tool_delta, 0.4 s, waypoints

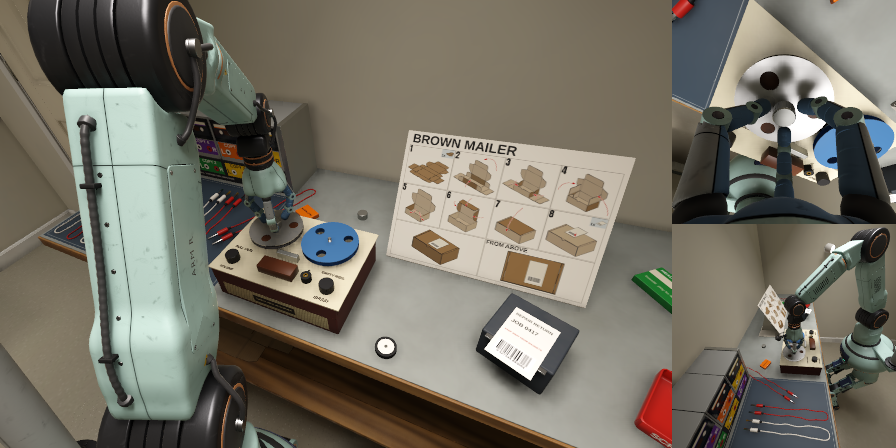R -185 504 614, 0 100 0, 94 0 -35, 36, tips 0 -26 146, 23 13 146, -22 13 146. Base. Camera 1454, -6 65 76, 100 8 0

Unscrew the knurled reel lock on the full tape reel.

R500500501500500499494t500505500i496498500m503498500 B500500500
